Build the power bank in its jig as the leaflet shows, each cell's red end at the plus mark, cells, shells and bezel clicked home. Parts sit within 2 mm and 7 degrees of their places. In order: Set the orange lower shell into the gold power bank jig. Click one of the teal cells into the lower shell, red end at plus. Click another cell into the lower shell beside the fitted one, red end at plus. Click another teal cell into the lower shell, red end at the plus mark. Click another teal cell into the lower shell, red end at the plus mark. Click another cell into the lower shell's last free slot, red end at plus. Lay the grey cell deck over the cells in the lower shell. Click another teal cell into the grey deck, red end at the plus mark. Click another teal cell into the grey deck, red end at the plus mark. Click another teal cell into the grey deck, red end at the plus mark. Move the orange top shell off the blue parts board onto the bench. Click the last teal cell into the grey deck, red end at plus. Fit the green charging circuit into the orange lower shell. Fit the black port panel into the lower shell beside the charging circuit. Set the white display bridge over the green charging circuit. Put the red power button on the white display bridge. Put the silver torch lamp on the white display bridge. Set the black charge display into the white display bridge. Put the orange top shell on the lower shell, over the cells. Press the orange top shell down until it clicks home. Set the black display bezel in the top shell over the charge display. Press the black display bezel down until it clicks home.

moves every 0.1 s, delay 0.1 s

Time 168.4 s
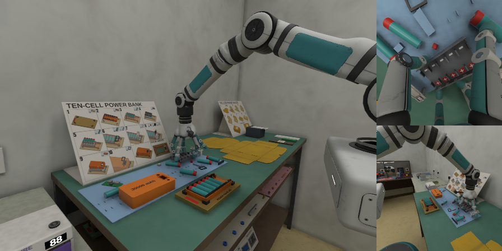C509 R501568465507600503424503564076t500454647i605466636m527538647r473538647l393465635e555452398

hold
Ri500500499l501500501
R501494499i496502503r501496499
R501485498
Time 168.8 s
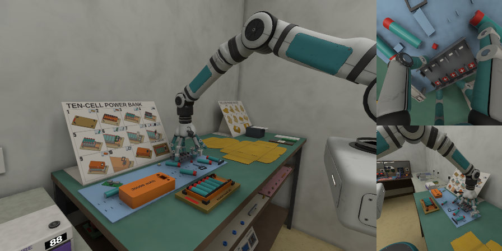C509 R501566465507600503424503565076t500454647i604467637m527538647r473538647l394465635e555452398

R504479489
R508479474i497501502
R511485461
R512492453
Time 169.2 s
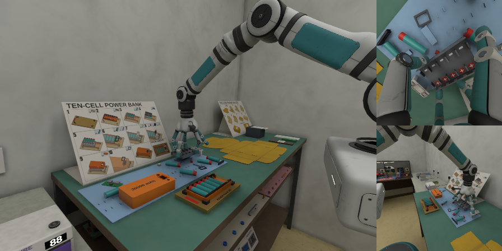C509 R504559453506600503424503565076t500454647i600468639m527538647r473538646l395465636e559441391

R513498450
R514499449
R515500450
R514499450
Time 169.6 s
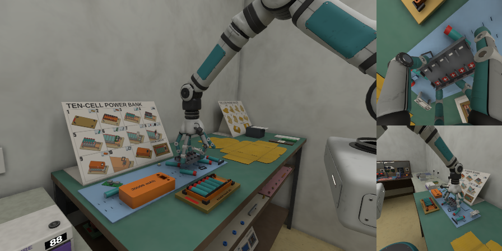C509 R509559434506600503424503564076t500454647i600468639m527538647r473538646l395465636e563430380

R514499450
R514499450
R514499450
R514499450
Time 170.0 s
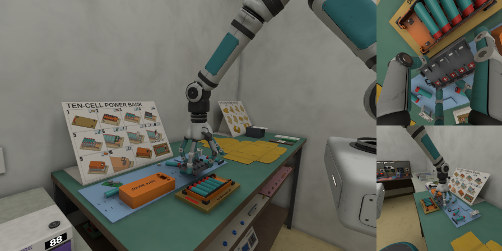C509 R515559412506600503424503564076t500454647i600468639m527538647r473538646l395465636e567422369

R514499453
R512499457m499496500r501497500
R510500466
R507502478
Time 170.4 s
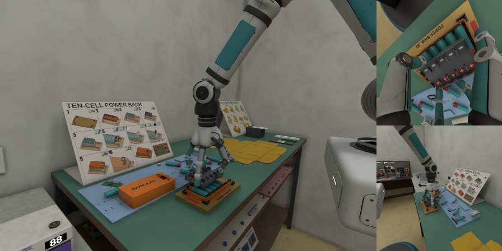C509 R520559392506600503424503564076t500454647i600468639m527537647r473538647l395465636e571417360

R504503489
R502501496
hold
hold
hold
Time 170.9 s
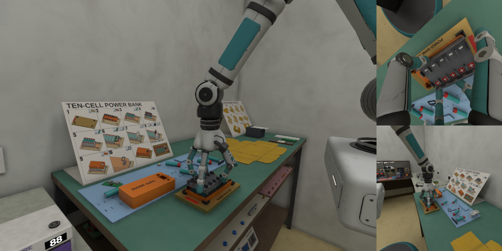C509 R520560391507600503424503564076t500454647i600468639m527537647r473538647l395465636e571417359

hold
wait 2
R501500501499501501500
R502501501
R502503501
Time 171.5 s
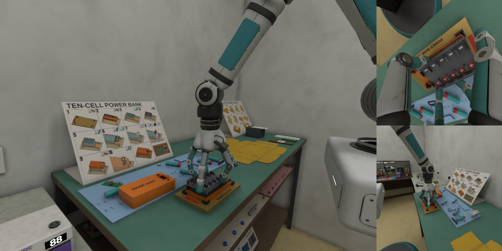C509 R520560391506600502424503565076t500454647i600468639m527537647r473538647l395465636e571417360

R501504500
R501502500
hold
hold
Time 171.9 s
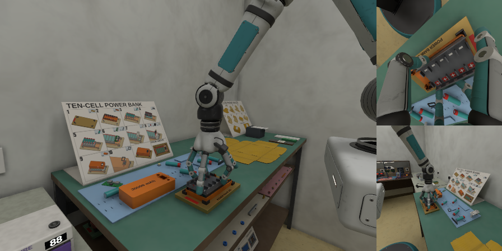C509 R520562391506600502424503565078t500453647i600468639m527538647r472538647l395465636e570418360

Rt500503500m500498500r500498500
Rt500499500m499500500r500499500
Rm500501500r500501500
Rm501501500r499501500
Rt500499500
Rm502501500r499501500
Rt500497500m502502500r498502500
Ri502499498l499500499
Rt500499500i507497495r499501500l496499496
Ri509497493
Ri509497493l492498493
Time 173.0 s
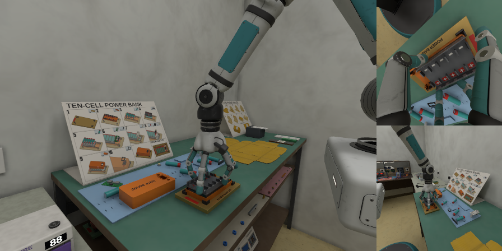C509 R520562391506600502424503565084t500450647i604466637m529540647r471540647l395466636e571418360

Ri507498494l493498494
R501497500
R501493500
R501490500l497499497
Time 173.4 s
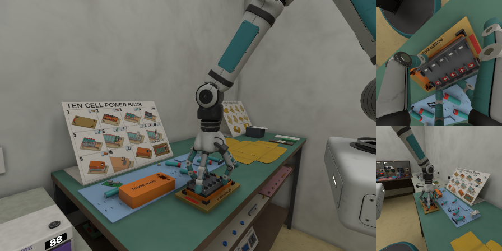C509 R520560391506600502424503565084t500450647i612464630m529540647r471540647l389464631e571417360

R502490500
R501493501
Rl497499497
R501499500
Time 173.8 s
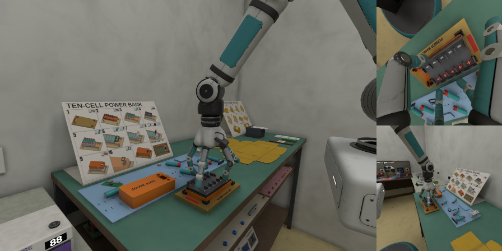C509 R520558391506600502424503565084t500450647i612464630m529540647r471540647l389464631e573416359

hold
hold
hold
R501494501t500504500m497496500r502497500l499500499
R500490502500502501500t500508500m495493500r504494500
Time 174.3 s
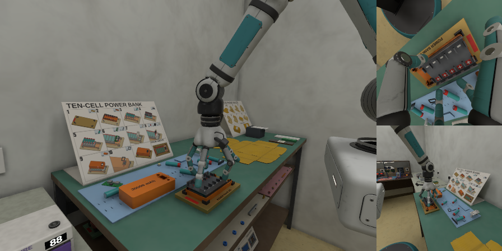C509 R520558391506600502424503565083t500450647i612464630m529540647r471540647l388464630e574416358

R496491508500506501500t500511500m494491500r506492500
R492495514499510501500t500511499m493491499r507491499
R488498520499513501500t500511499m493491499r507490499l498499498
R485499524500516501500t500511500m493490500r507490500
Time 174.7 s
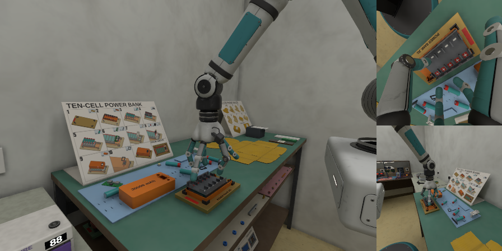C509 R517555396505600500434503575057t500464647i612464630m521530647r478530646l389464631e573417360

R484499526500517501500t500511500m493490500r507491500
R484499526500518501500t500511500i501499499m493490500r507491500
R484499527500519501500t500505500m497495500r503496500
R483499527501519501500t500504500m497496500r503496500
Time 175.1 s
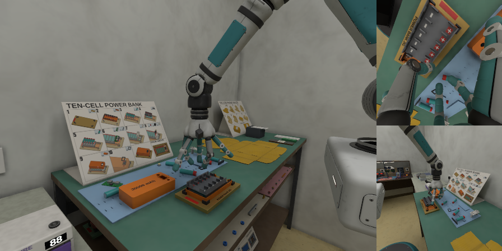C509 R509555407504600499456503590032t500477647i613463629m514519647r485520647l388464630e568421367

R483499527501518501500t500503499i500500501m498497499r502497499
R483499526500518501500t500513494i497501503m492490494r507490495l501500501
R484499526500518502500t500501500i500500501m499500500r501498500l499500499
R484499526501518502500t500505498i499501501m497496498r503496498l501500500
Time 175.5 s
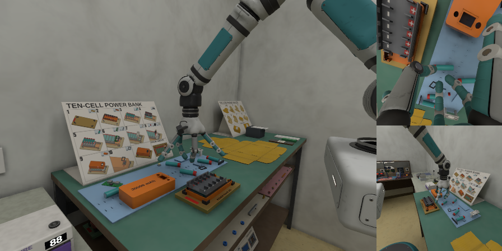C509 R502555417503600498479502598018t500484644i611464631m510513644r489515644l388464630e563426373

R483499526501518501500t500494503i502500498m503504502r498503502l499500499
R483500526501518501500l497499497
R483501527501518501500l498499498
R484503525501518501500m502502501r499501501l496499496
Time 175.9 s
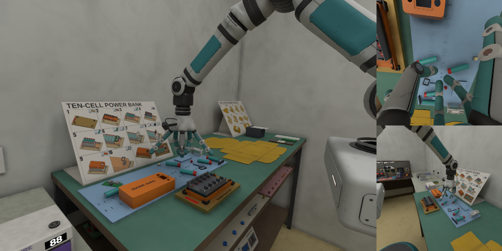C509 R495555429501600499506501600024t500480646i612464630m511516646r488516646l390464632e558433379

R487509521501515501500l497499497
R491515515501511501500
R495516509501506501500
R498515504
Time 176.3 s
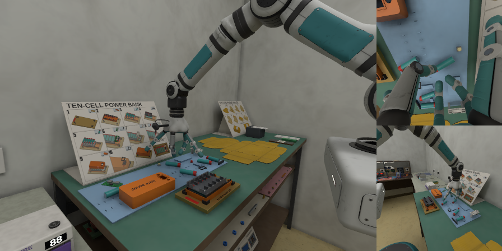C509 R489561437500600500526500597026t500479646i612464629m513517646r487517646l389464631e554439384

R500511501500501500500
R501507500
R501502500
hold
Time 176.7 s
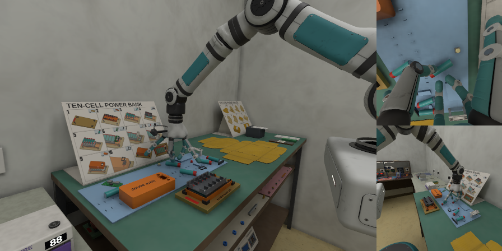C509 R489564438500600500527500596026t500479646i612464629m513517646r487517646l389464631e552441385

hold
hold
hold
R501505500
R501511500
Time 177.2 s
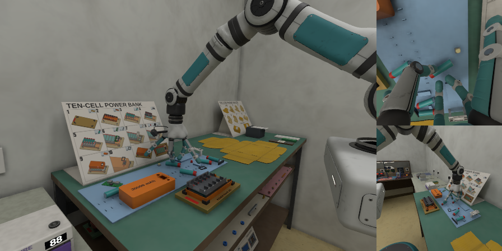C509 R489565438500600500527500596026t500479646i612464629m513517646r487517646l389464631e552442385

R501512500
R501509501
R501504501
R501501500
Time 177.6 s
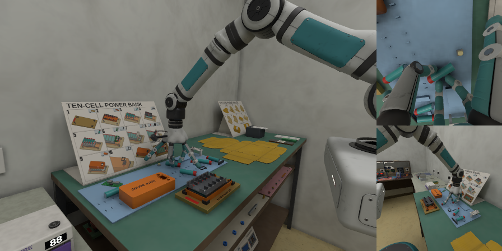C509 R489569438500600500527500596026t500479646i612464629m513517646r487517646l389464631e551444386

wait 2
Rt500503500m498498500r502498500l498499498
Rt500505500m497496500r503496500
hold
Rt500505500m497496500r503496500l499500499
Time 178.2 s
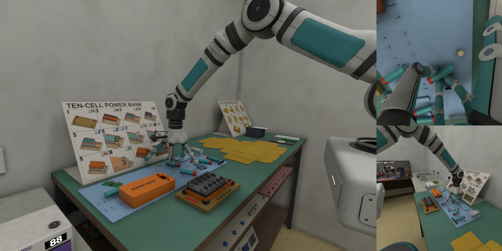C509 R489569438500600500527500596020t500482647i612464629m511515647r489515647l387463629e551444386

Rt500501500m500499500r501499500
Rt500504498i499500501m498497498r502497498l501500501
Rt500507495i494502505m496495496r504495496l503501503
Rt500509495m495494496r504493496l506502505
Ri494502505m496494496r504494496l508503506
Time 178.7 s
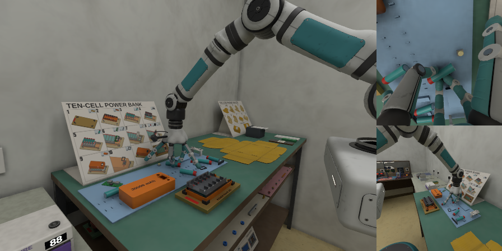C509 R489569438500600500527500596017t500483646i610465632m509514646r491514646l390464631e551444386

Ri494502505l507502505
Ri494502505l506502505
Rt500509496i494502504m497494497r503494497l506502504
Ri494502504l506502504
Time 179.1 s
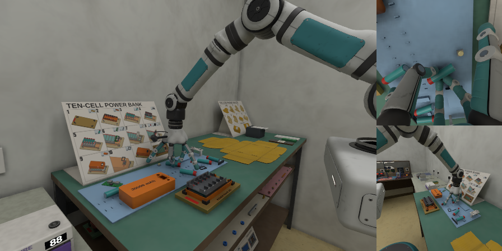C509 R489569438500600500527500596016t500484646i602467638m509513646r491513646l399467639e551444386

R501494500i493502504m498494497
R501484500i493502504l505502503
R502472496500495500500i493502504l505502503
R504461491500488500500t500509495i494502503r503493497
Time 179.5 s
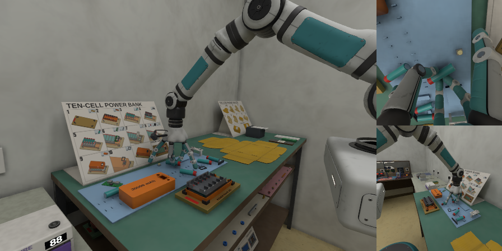C509 R489563437500600500524500597016t500484647i594470643m509513646r491514646l405469643e553441384

R508463482500478499500
R510474473501467498500
R512488467502459497500
R512495466502456497500
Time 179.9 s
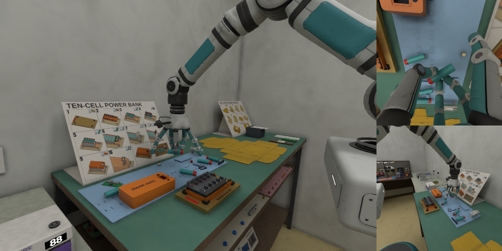C509 R492553429501600502488499599016t500484647i590471645m509513646r491513646l407470644e558431376

R512499466502456497500
R513499466502457498500
R513499466502457498500i499500501l502500500
R513499466503457499500
